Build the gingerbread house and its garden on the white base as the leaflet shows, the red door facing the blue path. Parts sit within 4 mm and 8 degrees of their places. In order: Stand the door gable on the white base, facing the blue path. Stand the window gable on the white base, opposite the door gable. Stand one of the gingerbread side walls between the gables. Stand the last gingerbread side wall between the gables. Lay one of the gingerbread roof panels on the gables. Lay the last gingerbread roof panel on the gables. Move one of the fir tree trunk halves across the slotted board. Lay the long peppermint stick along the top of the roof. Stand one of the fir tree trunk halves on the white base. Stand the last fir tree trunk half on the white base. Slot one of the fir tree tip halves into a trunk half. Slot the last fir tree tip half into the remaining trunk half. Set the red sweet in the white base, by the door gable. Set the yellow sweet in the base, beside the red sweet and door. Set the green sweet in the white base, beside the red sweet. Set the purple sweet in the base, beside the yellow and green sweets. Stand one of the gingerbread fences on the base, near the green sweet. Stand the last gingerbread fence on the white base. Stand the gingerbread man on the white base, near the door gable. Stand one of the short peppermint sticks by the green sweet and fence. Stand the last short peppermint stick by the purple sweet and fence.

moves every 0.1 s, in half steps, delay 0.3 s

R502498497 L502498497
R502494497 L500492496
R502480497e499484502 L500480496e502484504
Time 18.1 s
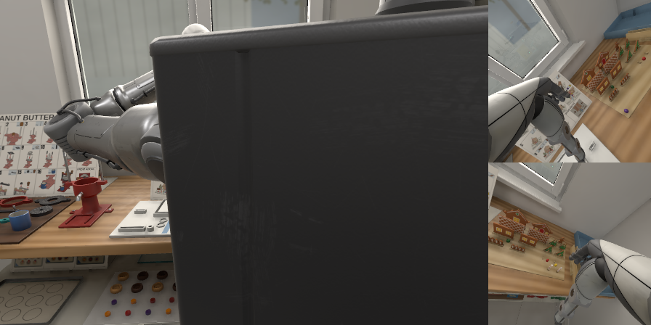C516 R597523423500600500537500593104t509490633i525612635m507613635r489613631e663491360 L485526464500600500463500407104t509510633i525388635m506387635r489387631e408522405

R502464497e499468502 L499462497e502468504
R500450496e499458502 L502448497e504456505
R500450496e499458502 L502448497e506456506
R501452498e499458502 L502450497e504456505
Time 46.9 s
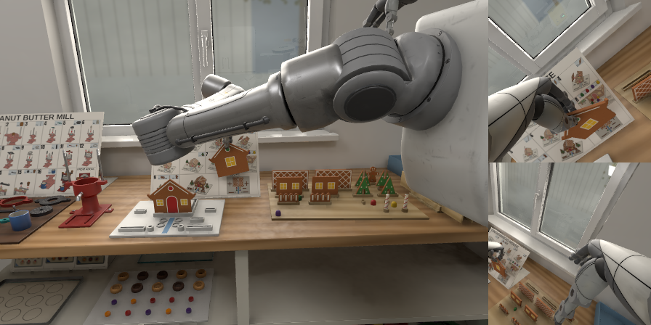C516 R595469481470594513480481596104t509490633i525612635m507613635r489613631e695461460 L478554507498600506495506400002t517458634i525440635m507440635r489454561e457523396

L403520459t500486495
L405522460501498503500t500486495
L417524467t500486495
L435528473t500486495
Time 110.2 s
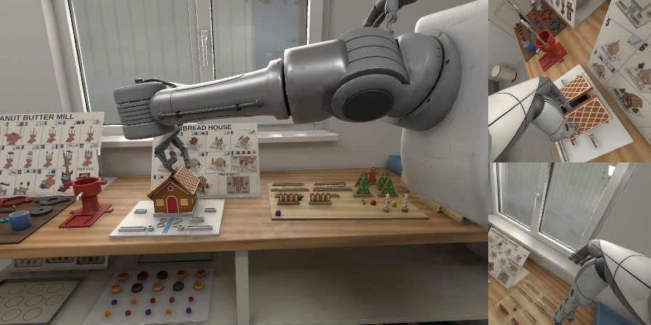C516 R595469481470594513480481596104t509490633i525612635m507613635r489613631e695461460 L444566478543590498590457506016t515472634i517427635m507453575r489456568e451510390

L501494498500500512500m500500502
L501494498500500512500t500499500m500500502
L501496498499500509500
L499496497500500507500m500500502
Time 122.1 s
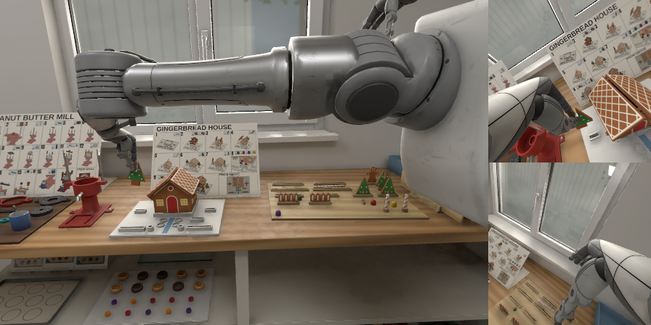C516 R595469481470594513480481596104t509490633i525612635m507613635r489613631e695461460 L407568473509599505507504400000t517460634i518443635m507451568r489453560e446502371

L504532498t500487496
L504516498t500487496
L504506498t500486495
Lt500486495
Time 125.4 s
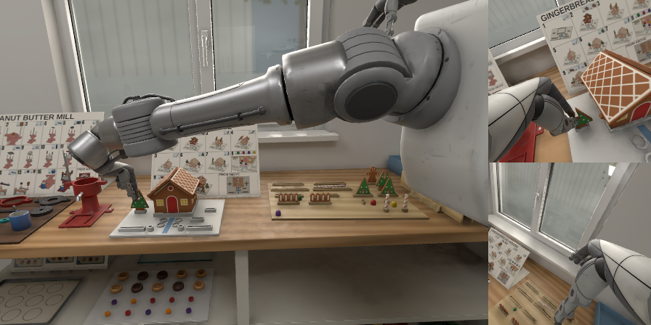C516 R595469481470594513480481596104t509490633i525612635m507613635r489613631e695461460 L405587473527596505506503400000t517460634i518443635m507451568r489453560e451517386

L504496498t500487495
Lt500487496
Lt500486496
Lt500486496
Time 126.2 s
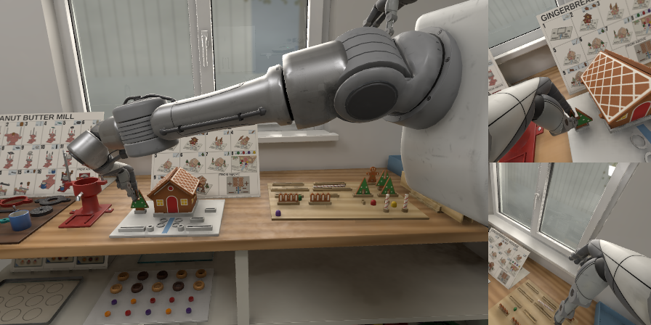C516 R595469481470594513480481596104t509490633i525612635m507613635r489613631e695461460 L405587473527596505506503400000t517460634i518443635m507451568r489453560e452517387

hold
Li500501500
Li500501500
L504494498t500498500
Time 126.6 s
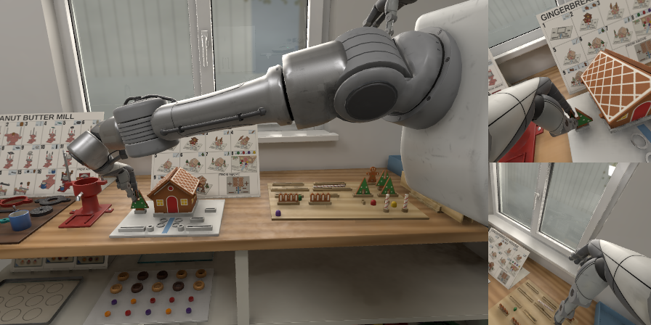C516 R595469481470594513480481596104t509490633i525612635m507613635r489613631e695461460 L405588473527596505506503400000t516462634i518441635m507451568r489453560e452518387

L504492498t500498499i500502499
L500482496
L496468495t500498499
L491448495t500497499
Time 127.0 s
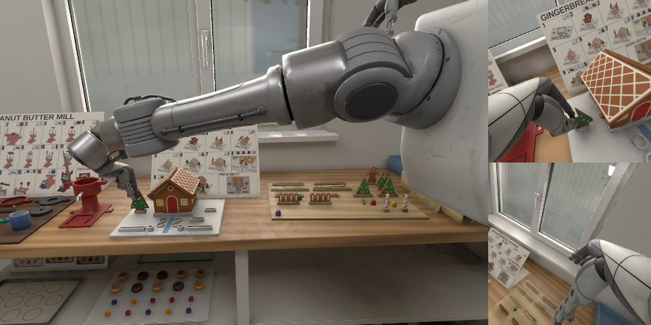C516 R595469481470594513480481596104t509490633i525612635m507613635r489613631e695461460 L405588473527596505506503400000t516462635i518441636m507451568r489453560e452517387

L487432495i500502499
L490412497
L499396497
L526398506499500502500m500502513r500504511e485442470
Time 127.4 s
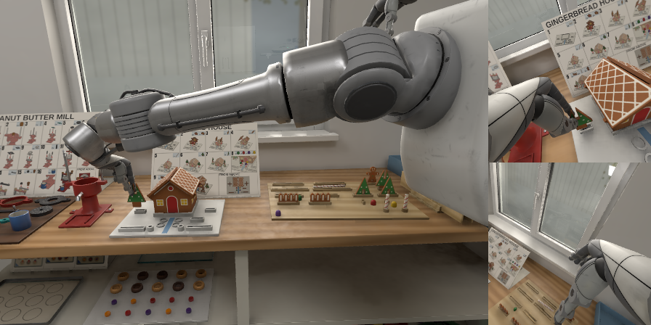C516 R594469481470594513480481596104t509490633i525612635m507613635r489613631e695461460 L403580473527596505506503400000t517462634i518441635m507451568r489453560e451515386

L562418513500498504500t500494498i501506498m500502511r500503509
L592452522500498504500t501489497i502512496m500501505r500502505
L607482524500500504500t501487496i502514495m500500497r500500497
L614504528t501487496i502513495r500500497
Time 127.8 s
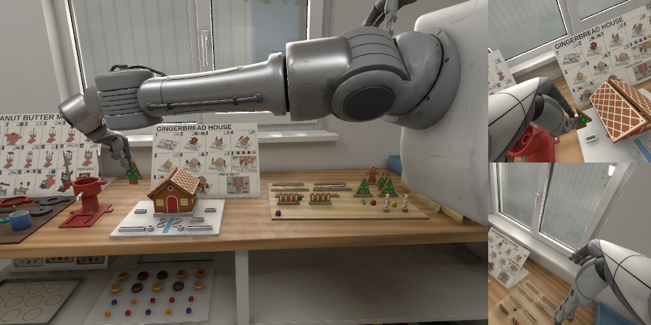C516 R594469481470594513480481596104t509490633i525612635m507613635r489613631e695461460 L407559474525597504507503400000t517461634i518442635m507454577r489456568e447501377

L614514528501500503500t501489497i502511496m500500497r500500497
L612518527501500503500t501491498i502509497m500500497r500499497
L613520525501500503500t500492498i501507497m500500497e502500508
L615522526500498504500t500494498i501506498m500500497r500499497
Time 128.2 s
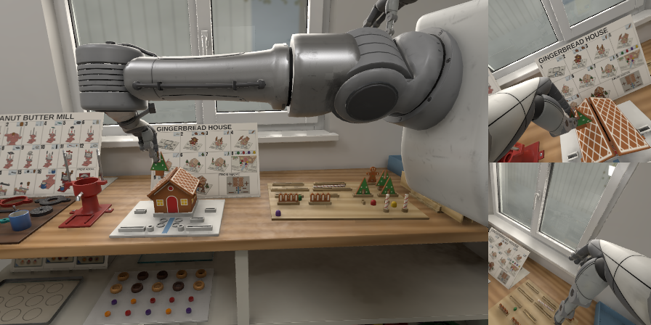C516 R595469481470594513480481596104t509490633i525612635m507613635r489613631e695461460 L430558481521598504507502400000t517461634i518443635m507453574r489456566e446495370

L612520527t500496499i500504499m500499498r500499498
L612518527501500503500t500497499i500502499r500499500
L612518527500500504500t500498499i500502499m500499502r500500502
L612518527i500501499m500500503r500501503
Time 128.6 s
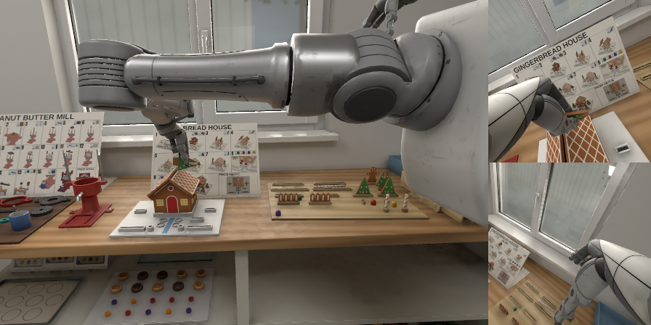C516 R595469481470594513480481596104t509490633i525612635m507613635r489613631e695461460 L451562486518598503508502400000t517461634i518442635m507453571r489455562e446495371

L612516527501498503500m500501504r500501503
L610516526500498504500t501494498i501506498
L610516526500500504500t501490497i502510496m500500499r500499500
L612516527500500504500t501487496i502514495m500500497r500499498
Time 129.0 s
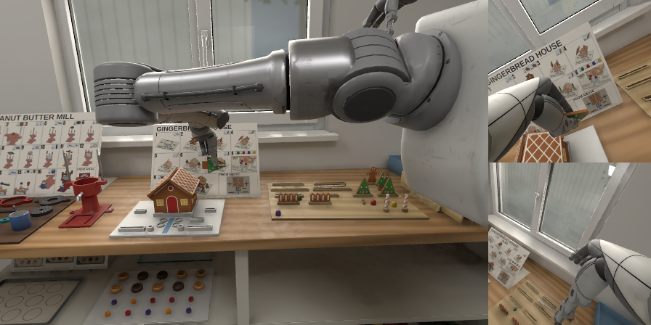C516 R595469481470594513480481596104t509490633i525612635m507613635r489613631e695461460 L474566492516599503509501400000t517462634i518441635m507452572r489455564e447503378

L612518527500500504500t501487496r500499497e537550571
L612518527500500504500t501487496m500500497e544546575
L612516527500500504500t501488496i502511496r500499497e550546576
L612516527500500504500t501490497i502509497m500499498e556546575
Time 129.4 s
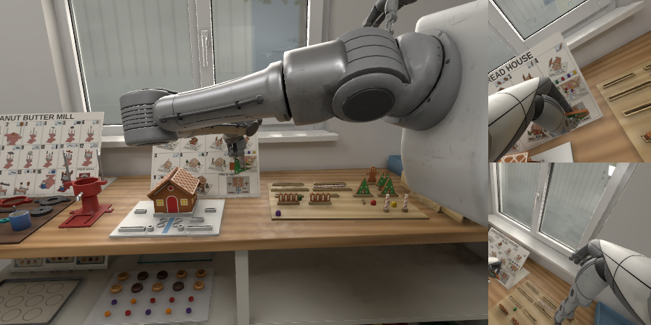C516 R595469481470594513480481596104t509490633i525612635m507613635r489613631e694461460 L497570499513599502510501400000t517461634i518443635m507453572r489455564e452514390

L610518526500498504500t500491497i501508497m500499498e561544573
L610518526501498505500t501493498i501506498e569540576
L610518526501500505500t500494499i500505498
L610516526500500504500t500495499
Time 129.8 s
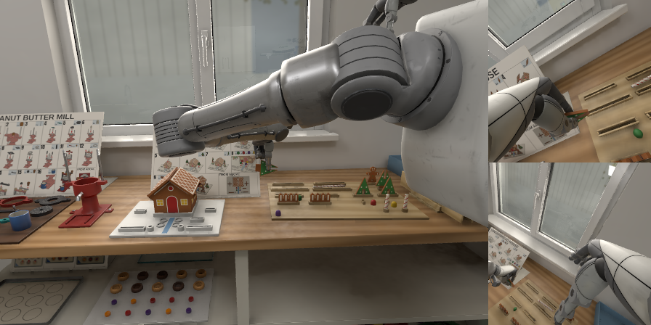C516 R595469481470594513480481596104t509490633i525612635m507613635r489613631e694461460 L521574505509600502510501400000t517461634i518443635m507452569r489454561e462524406

L609516528500500504500t500495499i500504499m500500501r500501501
L610518526500498504500t500497499i500503499m500500503r500501502
L610518526500498504500i500502499m500501504r500501503e594518561
L609520525501500505500t500498499i500502499m499501504r500501504e596510557
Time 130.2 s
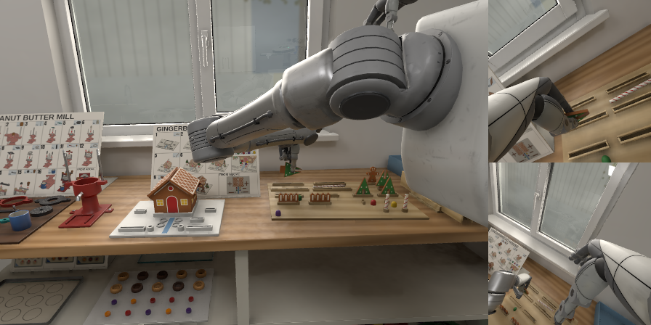C516 R595469481470594513480481596104t509490633i525612635m507613635r489613631e694461460 L544579511506600501511500401000t517461634i518442635m507452568r489454561e477532421

L606522526501500505500t500498500i500501500m499501504r500501504
L592524522t500497499i500503499
L576526517501500503500t501494498i501506498m500500501r500500501
L548528510t501496499i501504499m500500499r500500499
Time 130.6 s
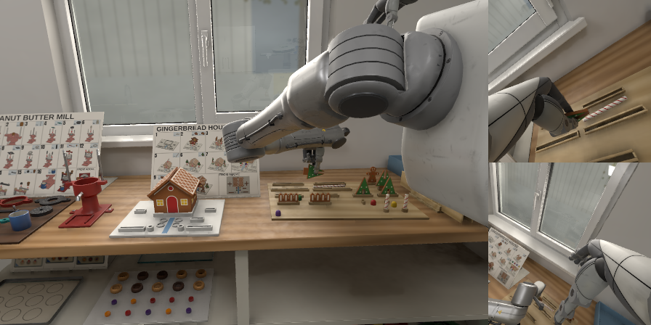C516 R595469481470594513480481596104t509490633i525612635m507613635r489613631e694461460 L567584518502600500511500401000t517462634i518441635m507453572r489455564e497536434

L518528501
L499522497t501495499i501505499
L497512498t500496499i500504499
Lt500497499i500503499
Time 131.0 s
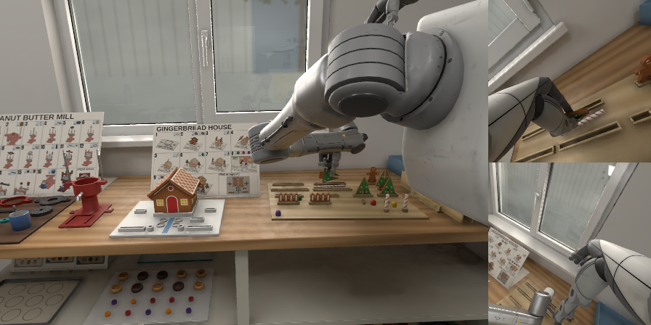C516 R595469482470594513480481596104t509490633i525612635m507613635r489613631e694461460 L582590522500600500511500401000t517461634i518442636m507453574r489455566e513539440

L499500497m500500501r500500501
Lt500498499i500502499m500500502r500500502
Lt500498500m500500503
L499496497500498500500i500501500r500501502
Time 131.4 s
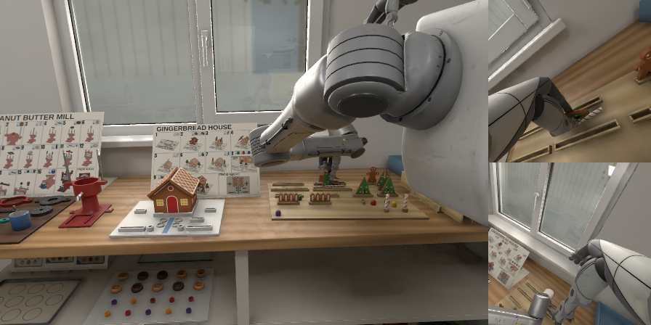C516 R595469481470594513480481596104t509490633i525612635m507613635r489613631e695461460 L581592522500600500511500401000t517462634i518442636m507453573r489456565e514541439

Lm500500502
L498496499500500500500r500500502
L498488499t500499499m500500501e499488506
L498476499m500500501r500500501
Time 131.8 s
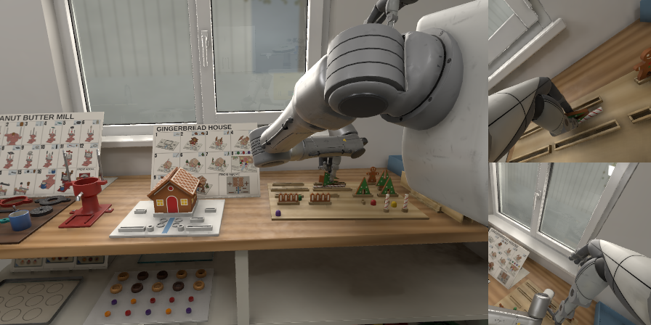C516 R595469481470594513480481596104t509490633i525612635m507613635r489613631e695461460 L582592521500600500512500401000t516462635i517441636m507453576r489456568e514541440

L491468499502502501500
L481470505503504499500m500500501
L466480515505506499500r500500501
L454492522509508501500
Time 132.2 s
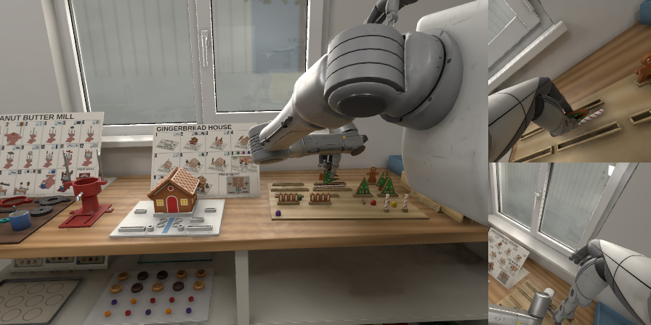C516 R595469482470594513480481596104t509490633i525612635m507613635r489613631e695461460 L581589522500600500512500401000t516462634i517441636m507453577r489456569e514539440

L449498523511510502500
L453500521510510499500t500499500
L462500517508508498500m500500501
L472500511505506499500
